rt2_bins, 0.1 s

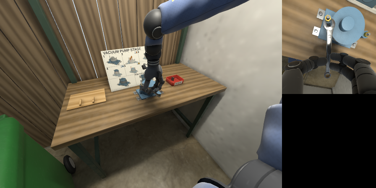R 601 -206 95, 3 -9 -100, 42 -90 9, 5, tips 0 -16 160, 15 11 161, -15 11 161. Base. Head -13 39. Camera 138 -24 473, 76 -17 -63, -22 -98 0

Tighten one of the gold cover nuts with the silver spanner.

0 129 129 128 128 128 128 255 128 128 128 128 128 128 128 128 128 128 128 128 128 128
